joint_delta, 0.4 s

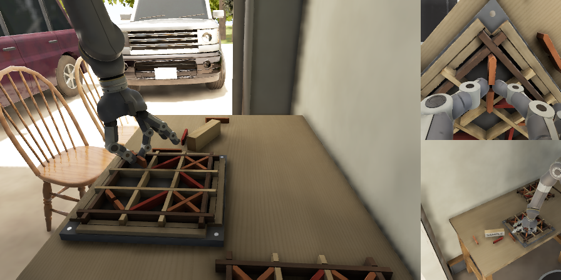R joints 22 34 3 133 -32 8 2, 442 -144 65, 10 -7 -99, 99 10 9, 4, tips 0 -15 176, 30 108 169, 0 12 179, -30 107 169. Torso joints 880. Base. Camera 263 -755 396, 51 74 -44, 82 -58 -3

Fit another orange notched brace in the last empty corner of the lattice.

R586512571491502517460496t500505498i500501500m500493497r500500500 B500500500
